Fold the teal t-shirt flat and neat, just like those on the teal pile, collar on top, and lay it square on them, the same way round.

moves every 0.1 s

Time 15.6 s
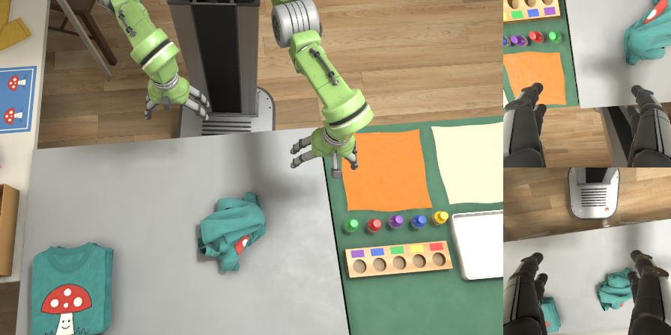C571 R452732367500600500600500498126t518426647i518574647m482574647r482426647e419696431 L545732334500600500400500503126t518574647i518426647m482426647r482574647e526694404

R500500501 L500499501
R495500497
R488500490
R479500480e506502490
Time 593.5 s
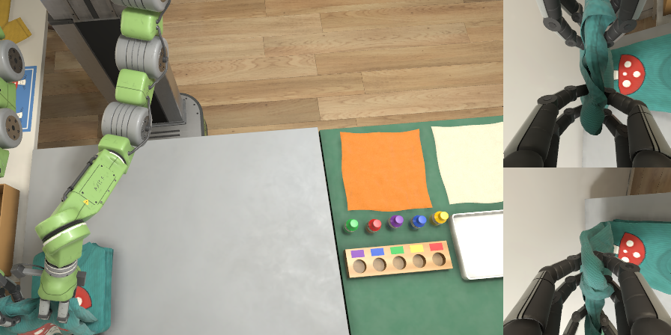C571 R366736241518580443492559581002t518495647i518513648m482512648r482493646e348717347 L393735245470576442492558581003t519516646i518496644m482492645r482512647e426718351

hold
hold
hold
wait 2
R501502502 L501502502
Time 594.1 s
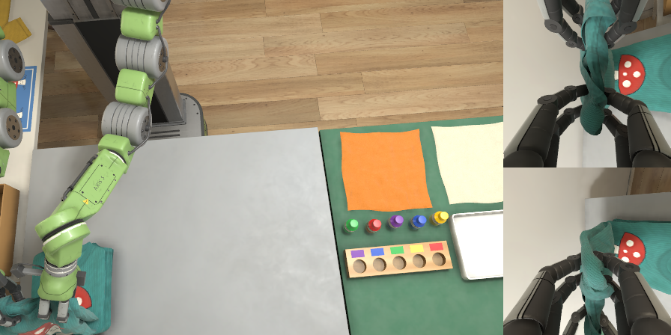C571 R366736241518580443492559580002t518495647i518513648m482512648r482493646e348717347 L393735245470576442492559581003t519516646i518496644m482492645r482512647e426718351

R502505504 L502506504
R502509506500501500500 L503510506
R502510507 L503511507
R501511509 L502511509
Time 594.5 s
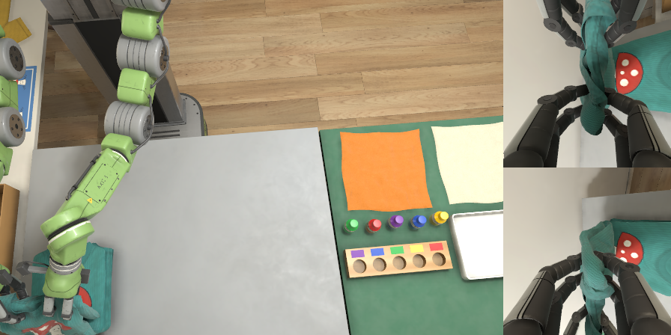C571 R367739243518580443492559580002t518495647i518513648m482512648r482493646e348720350 L394739246470576442492559581003t519516646i518496644m482492645r482512647e427721353

R501510511 L501510511499500500500
R500509512499500500500 L499509512
R499509513 L499509513499500500500
R498508514499500500500 L498508514
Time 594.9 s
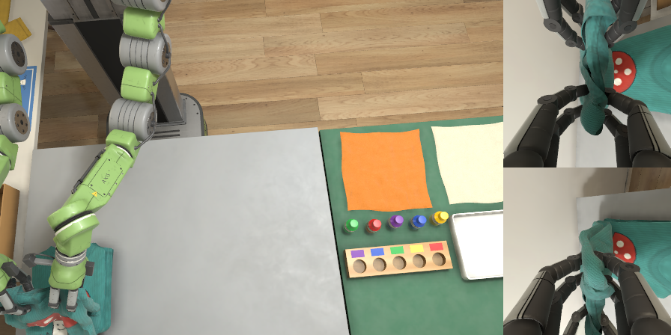C571 R367744248518580442492560580002t518495647i518513648m482512648r482493646e348725355 L394743251470575441492560580003t519516646i518496644m482492645r482512647e427726358

R498508515 L498508515499500500500
R498508515 L498508515
R498508515499500499500 L498508515499500500500
R498508514 L499508514
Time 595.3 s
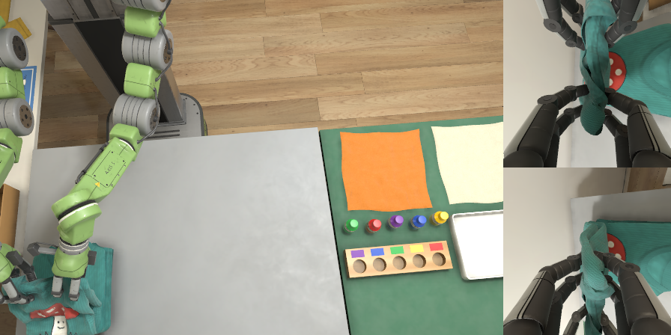C571 R366747253518579441492561579002t518495647i518513648m482512648r482493646e347729361 L393747257470574440492561579003t519516646i518496644m482492645r482512647e428731364

R498509513 L499509513
R498510512499501500500 L498510512499501500500
R499511512 L498511512
R499511511499500500500 L499511512499500500500
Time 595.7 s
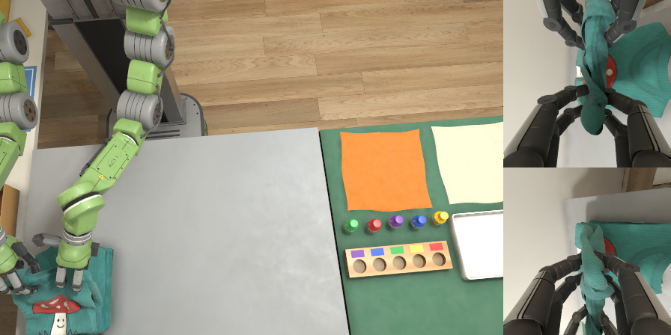C571 R365752258518578440493562578002t518495647i518513648m482512648r482493646e346734367 L392752262470573439492562578003t519516646i518496644m482492645r482512647e428735369

R499511511499500500500 L499510511499500500500
R499512511 L499512511499500500500
R499512511499500500500 L499512511499500500500
R499512510 L499512510499500500500
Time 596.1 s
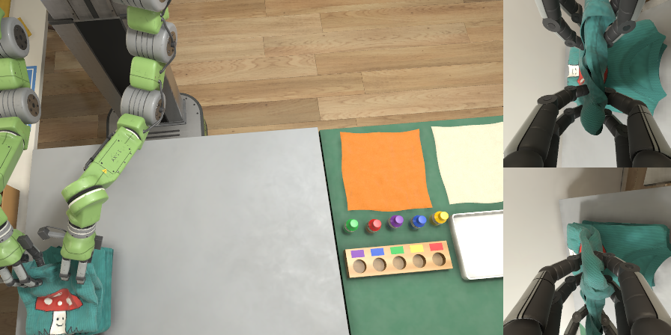C571 R364757263518577439492563577002t518495647i518513648m482512648r482493646e345737373 L391757266470572438492563577003t519516646i518496644m482492645r482512647e429739375

R499512509499501500500 L499512509498500500500
R499513509499501500500 L499513509
R499513509498500500500 L499513509499501500500
R498513508 L499513509499501501500
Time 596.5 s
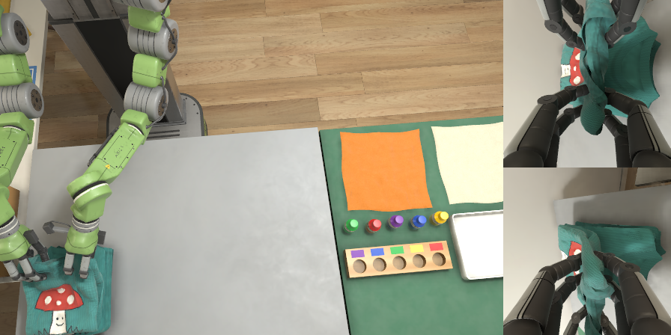C571 R364763266518576437493564576002t518494647i518513648m482512648r482493646e345740378 L391762269470571437493565576003t519516646i518496644m482492645r482512647e430742380

R498513508498500500500 L499514508498500501500
R499514508 L499513507498500500500
R499513507499501500500 L499513507
R499511505499501500500 L499511506499500500500
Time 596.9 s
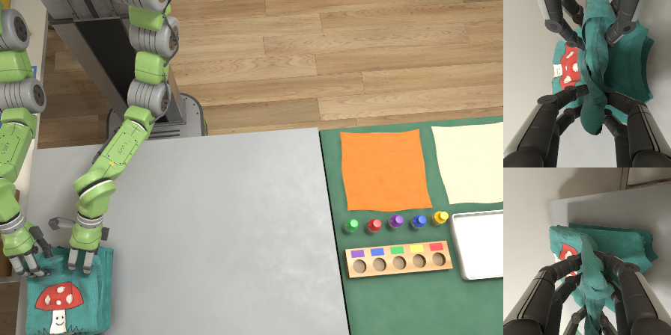C571 R363769269517575436493566575002t518494647i518513648m482512648r482493646e344743383 L390768272469570435492566575003t519516646i518496644m482492645r482512647e431745384

R500508504 L500508505
R500503502499500500500 L500503503499500500500
R500501501
hold
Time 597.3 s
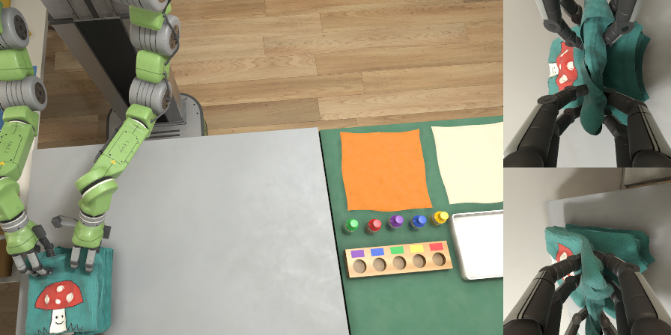C571 R363771269517574435493567574002t518494647i518513648m482512648r482493646e344744385 L390770273469569434492567574003t519516646i518496644m482492645r482512647e431746386

hold
hold
R501498500t501532478i500453466m500454466r500541469 L500499500r500478489
Rt501520487i500465478m500466479r500529481 L500498499t500494497i500505497m500509495r500488494
R500497499t501494497i500494494m500495494r500500496 L500498498t500507500i500486502m500490500r500506499
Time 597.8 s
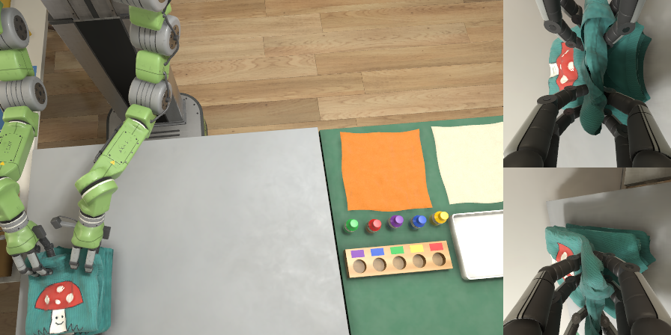C571 R363771269517574435493567574003t518493647i518513648m482513648r482492646e344744384 L390770273469569434492567574005t519516645i518495644m482491645r482512646e431746386

R500498499t501475500i500517498m500518498r500477500 L501497498t500516501i500473503m500477501r500520500
R500497499t501473500i500523499m500522499r500473500 L501497499t500518502i500471503m500475502r500522501
R501497499t500477500i500524501m500524500r500473501 L500497499t500511501i500481501m500482501
R501497499t500492500i500510501m500510501r500489501 L500498499i500492500m500493500r500507500
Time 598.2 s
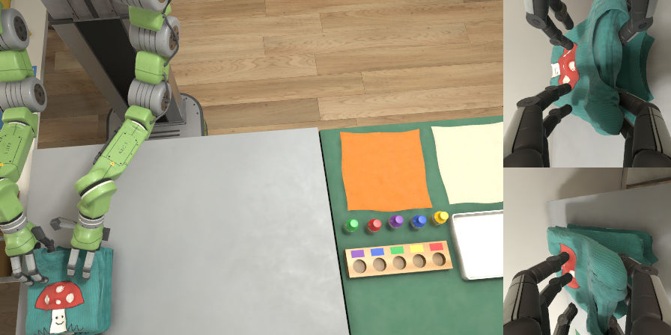C571 R363770268517574435493567574052t519465646i518533646m482534646r482465646e344744384 L390769272469569434492567574050t519533647i518467647m482467647r482533647e431746385

R501497499t500500501m500502500r500498500 L501498499
R500497499i500499500r500503500 L501497499
R500497499t500502500m500498500 L500497499
R500498499 L500497499
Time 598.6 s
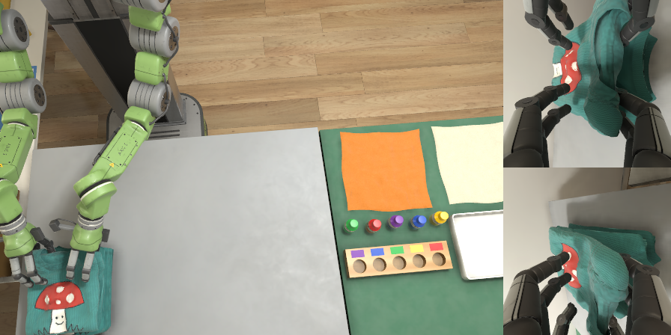C571 R363769268517574435493567574051t519466647i518534647m482534646r482466646e344743383 L390768271469569434492567574051t519534647i518467647m482467646r482533647e430745384

R501498499500500501500
R501498499 L501497499
R501497499 L501497499
R500497499 L501497499
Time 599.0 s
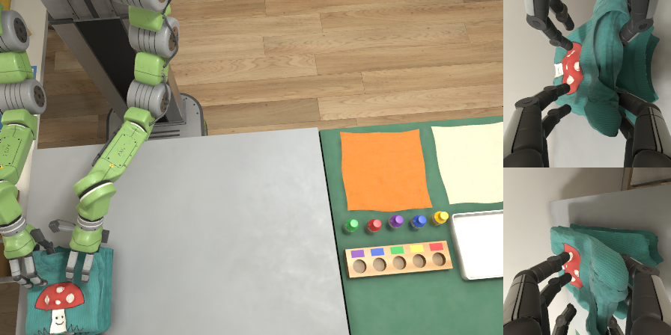C571 R363769267517574435492567574050t519467647i518533646m482533646r482467646e344743382 L390768270469569434492567574051t519534647i518467647m482467646r482534647e430745383

R500497499 L500498499
hold
hold
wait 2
R500499503 L500499503
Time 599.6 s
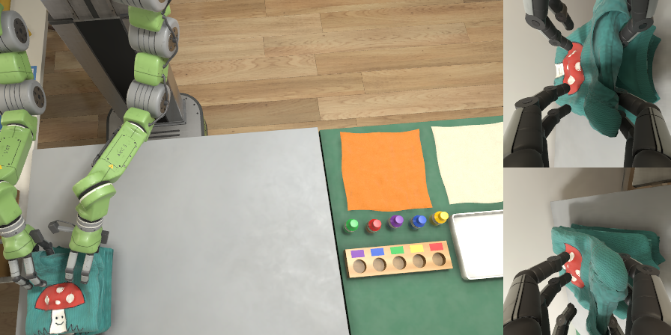C571 R363768266517574435492567574050t519467647i518533646m482533646r482467646e344743381 L390767270469569434492567574051t519534647i518467647m482467646r482534647e430745382

R500500505 L500500505
R500500507 L500500508
R499501509 L500500510
R499501511 L500501511500501500500
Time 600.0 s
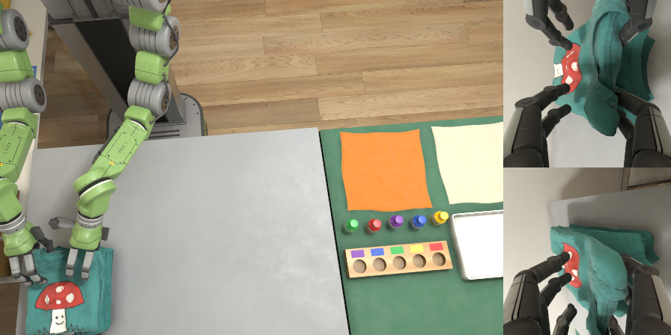C571 R363769269517574435492567574050t519467647i518533646m482533646r482467646e344743383 L390768272469569434492567574051t519534647i518467647m482467646r482534647e431745385

R499501511500500499500 L499501511
R500501510 L499500510
R499501510 L499501510
R499500511 L499500510
